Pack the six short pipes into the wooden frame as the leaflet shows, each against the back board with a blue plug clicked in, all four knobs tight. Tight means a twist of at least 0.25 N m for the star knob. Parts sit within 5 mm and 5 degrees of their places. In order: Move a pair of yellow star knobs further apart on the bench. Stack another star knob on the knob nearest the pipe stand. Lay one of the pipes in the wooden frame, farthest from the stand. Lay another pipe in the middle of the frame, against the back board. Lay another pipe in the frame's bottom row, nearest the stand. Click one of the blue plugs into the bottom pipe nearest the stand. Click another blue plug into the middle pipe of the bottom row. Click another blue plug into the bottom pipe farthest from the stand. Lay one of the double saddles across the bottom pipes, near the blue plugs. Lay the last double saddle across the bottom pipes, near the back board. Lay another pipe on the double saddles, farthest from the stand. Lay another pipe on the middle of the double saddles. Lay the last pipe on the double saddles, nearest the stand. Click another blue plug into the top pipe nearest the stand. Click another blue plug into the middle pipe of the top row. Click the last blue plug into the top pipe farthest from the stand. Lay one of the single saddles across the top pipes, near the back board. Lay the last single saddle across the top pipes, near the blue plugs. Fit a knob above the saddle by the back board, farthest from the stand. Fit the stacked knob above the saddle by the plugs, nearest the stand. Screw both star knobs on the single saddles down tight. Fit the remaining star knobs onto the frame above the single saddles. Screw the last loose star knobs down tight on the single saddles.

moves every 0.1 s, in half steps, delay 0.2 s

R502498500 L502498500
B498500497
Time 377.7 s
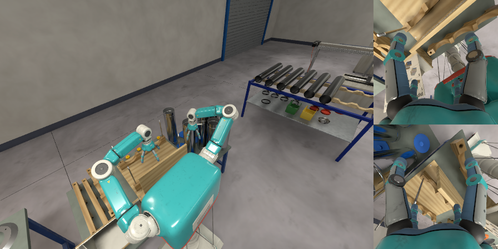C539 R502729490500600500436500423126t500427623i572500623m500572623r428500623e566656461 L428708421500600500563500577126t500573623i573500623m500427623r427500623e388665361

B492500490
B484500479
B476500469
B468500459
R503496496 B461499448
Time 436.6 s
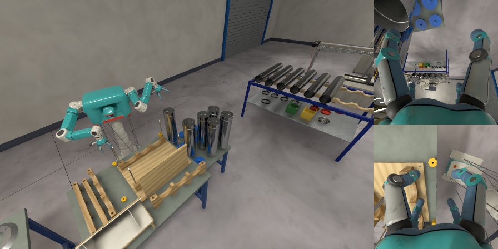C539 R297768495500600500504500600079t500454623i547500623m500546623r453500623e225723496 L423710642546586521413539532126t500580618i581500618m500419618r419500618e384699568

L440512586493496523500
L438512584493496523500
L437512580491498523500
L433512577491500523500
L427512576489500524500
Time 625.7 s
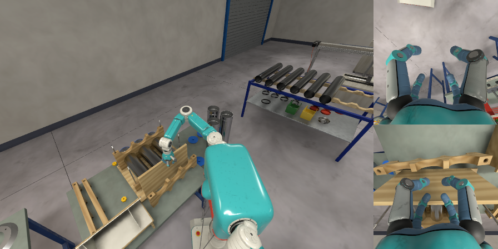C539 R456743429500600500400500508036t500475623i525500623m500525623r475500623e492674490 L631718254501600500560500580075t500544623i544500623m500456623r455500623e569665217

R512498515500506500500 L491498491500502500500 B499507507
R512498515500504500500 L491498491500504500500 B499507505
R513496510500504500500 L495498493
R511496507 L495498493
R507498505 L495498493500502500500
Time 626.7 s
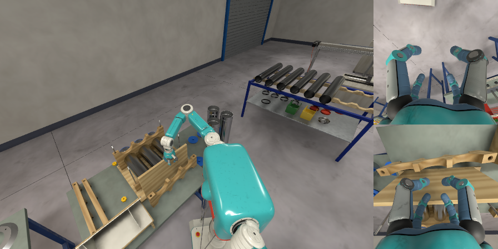C539 R458743432500600500401500511036t500475623i525500623m500525623r475500623e493673493 L630718253501600500560500580075t500544623i544500623m500456623r455500623e568663217

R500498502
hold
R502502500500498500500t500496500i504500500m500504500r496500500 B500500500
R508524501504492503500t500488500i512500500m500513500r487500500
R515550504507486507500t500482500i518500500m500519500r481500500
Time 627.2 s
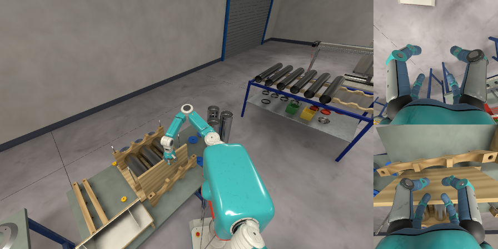C539 R458743432500600500401500511036t500475623i525500623m500525623r475500623e493673493 L630718253501600500560500580075t500544623i544500623m500456623r455500623e568663217

R519564506507484507500
R517570506507484505500
R509572505504490503500
R499572504502496502500i502500500
R497572504
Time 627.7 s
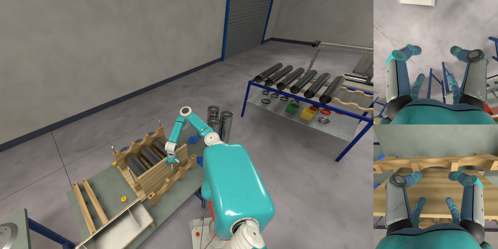C539 R461761433495600506400495498073t500457623i542500623m500543623r457500623e491682492 L630718253501600500560500580075t500544623i544500623m500456623r455500623e568663217

R497572504
R497568504e489538491
R497560504e491532493
R498534502500500502500e496518497
hold
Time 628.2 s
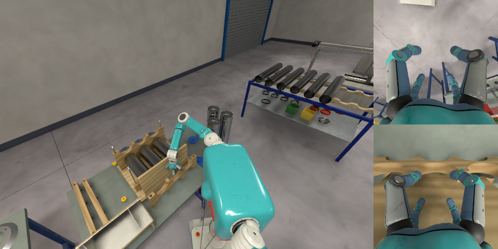C539 R460781435495600507400495497074t500456623i543500623m500544623r456500623e488693490 L630718253501600500560500580075t500544623i544500623m500456623r455500623e568663217

hold
hold
R500498500
hold
R500500502
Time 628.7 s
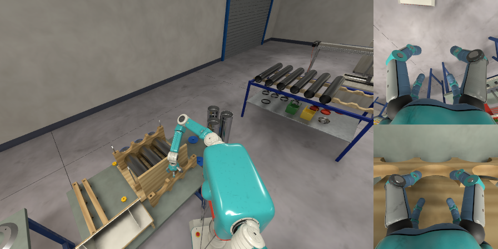C539 R460782435494600507400494497074t500456623i543500623m500544623r456500623e487693490 L630718254501600500560500580075t500544623i544500623m500456623r455500623e568663217

R500500502
hold
hold
R496528502
R495556505
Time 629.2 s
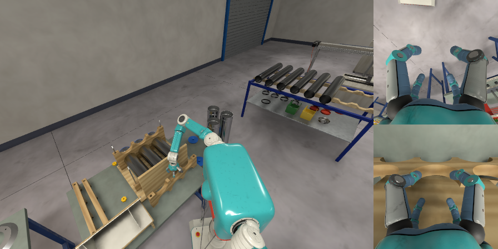C539 R460783435494600507400494497074t500456623i543500623m500544623r456500623e487693490 L630718254501600500560500580075t500544623i544500623m500456623r455500623e568663217

R499566504
R500564502
R500562500
R500560500
R502558500e494536485
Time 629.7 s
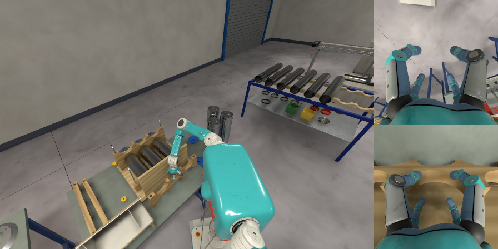C539 R459798436494600507400494497074t500456623i543500623m500544623r456500623e486705486 L630718254501600500560500580075t500544623i544500623m500456623r455500623e568663217

R502552500e494530485
R500530500
hold
hold
hold
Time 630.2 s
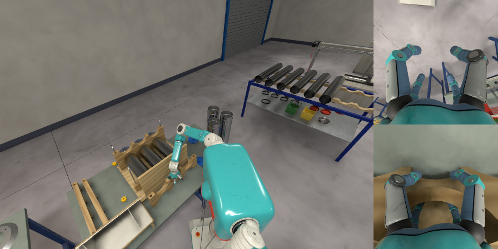C539 R459811436494600507400494497074t500456623i543500623m500544623r456500623e485711483 L630718253501600500560500580075t500544623i544500623m500456623r455500623e568663217

hold
Rt500504500i496500500m500496500r504500500
Rt500512500i488500500m500488500r512500500
Rt500512500i488500500m500488500r512500500
Rt500512500i488500500m500488500r512500500
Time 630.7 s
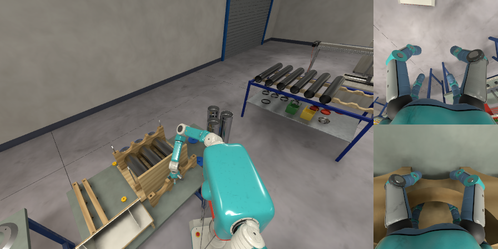C539 R459811436494600507400494497070t500458623i542500623m500542623r458500623e485711483 L630718254501600500560500580075t500544623i544500623m500456623r455500623e568663217

Rt500499500i497500500m500488500r512500500
Rt500506498i491500497m500493498r508500498
Rt500517493i476500490m500479491r521500491
Rt500528488i463500481m500468483r532500483
Rt500528487i461500479m500465481r535500480
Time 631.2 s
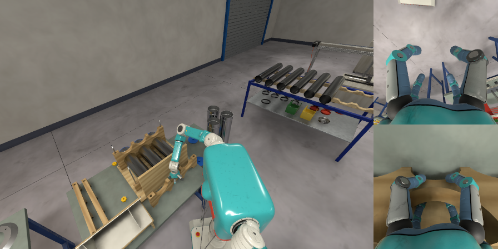C539 R459811436494600507400494497051t500467623i533500624m500531624r469500624e485711483 L630718253501600500560500580075t500544623i544500623m500456623r455500623e568663217

Rm500466481
hold
hold
Rt500526488r534499481
hold
R500494502
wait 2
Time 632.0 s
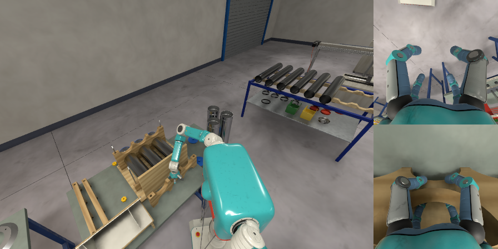C539 R459811436494600506400495497047t500469622i532500623m500529622r471500623e485711483 L630718254501600500560500580075t500544623i544500623m500456623r455500623e568663217

hold
R501472496
R505446493i463499479m501467481r534499481
R505426491i463499480m501467482r534499482
R507414491i463499480m501467482r534499482
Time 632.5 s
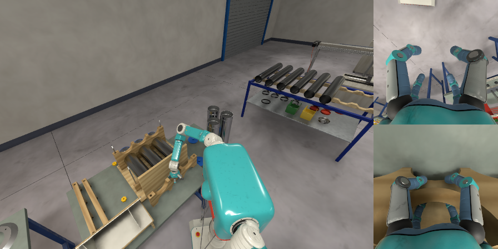C539 R460806435494600507400494497047t500469622i532500623m500529622r471500623e485708485 L630718254501600500560500580075t500544623i544500623m500456623r455500623e568663217

R509408491i463498480m502467482r534498482
R507408491i463498479m502467482r534498481
R505408493i463498479m502467482r534498481
R505408495i463498479m502467482r534498481e508440513
R505408495i463498480m502467482r534498482
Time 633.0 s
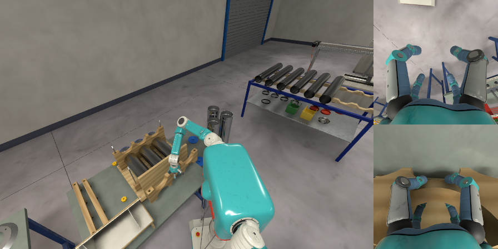C539 R461783433494600507400494497047t500469622i532500623m500529622r471500623e487695490 L630718254501600500560500580075t500544623i544500623m500456623r455500623e568663217

R505408493i463498479m502467482r534498481
R505408493i463498480m502467482r534498482
R505408495i463498479m502467482r534498481
R504408498i463498479m502467482r534498481
R504408498i463498479m502467482r534498481
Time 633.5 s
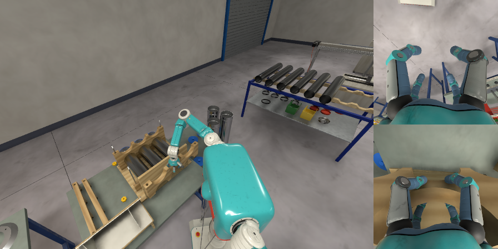C539 R463759432494600506400494497047t500469622i532500623m500529622r471500623e491681492 L630718254501600500560500580075t500544623i544500623m500456623r455500623e568663217

R502408498i463498479m502467482r534498481
R500408498500498500500i463498479m503467482r534497481
R498408500500494500500i463497479m503467482r533497481
R495408505502490500500i463497479m503467482r533497481
R489412511502484498500i463497479m503467482r533497481
